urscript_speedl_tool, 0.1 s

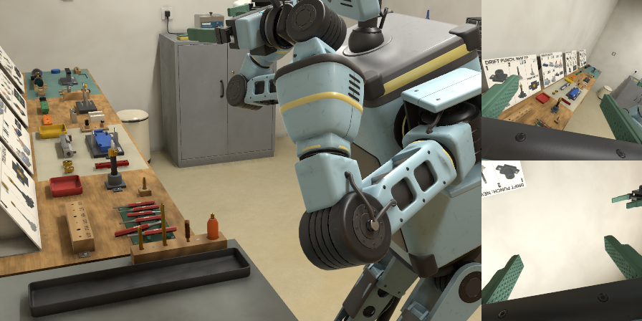R 24 142 1478, -65 7 -76, 75 -8 -65, 110. L -37 124 1038, -73 7 68, 67 -15 73, 110. Base. Camera 618, 0 34 94, 100 0 0

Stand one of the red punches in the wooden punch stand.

speedl(in_tool([0.000, 0.000, 0.000, 0.00, 0.00, 0.00]), a=5) # right
rq_move(0) # right
speedl(in_tool([0.000, 0.000, 0.000, 0.00, 0.00, 0.00]), a=5) # left
rq_move(0) # left
set_base([0.066, -0.088, 0.13])
